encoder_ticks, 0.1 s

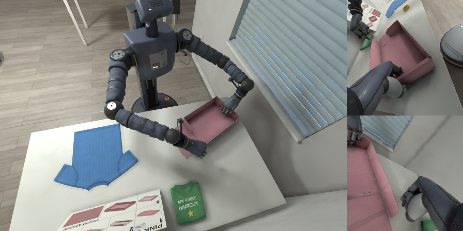R joints 84 33 -87 69 100 -36 -18, 713 -93 859, 20 21 -96, 65 70 29, 0, tips 21 44 81, 17 48 124, 6 43 74, -10 40 66, -22 39 60. L joints 56 44 -43 81 88 -90 -57, 560 262 798, -1 12 -99, -11 99 12, 4, tips 16 -41 122, 20 -60 124, 4 -61 124, -12 -61 122, -27 -61 109. Torso joints 551. Base. Camera 856 -404 1677, -42 32 -85, 54 84 5
3009,2419,1061,2838,3185,1637,1844,0,21,44,81,17,48,124,6,43,74,-10,40,66,-22,39,60,2687,2548,1561,2968,3051,1020,1398,4,16,-41,122,20,-60,124,4,-61,124,-12,-61,122,-27,-61,109,551,0,0,2048

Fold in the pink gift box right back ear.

3002,2410,1051,2816,3200,1651,1821,0,21,44,81,17,47,125,7,44,75,-10,40,66,-22,39,60,2689,2548,1559,2967,3049,1018,1400,0,21,-68,109,20,-45,118,4,-53,120,-11,-59,121,-27,-61,109,547,0,0,2048
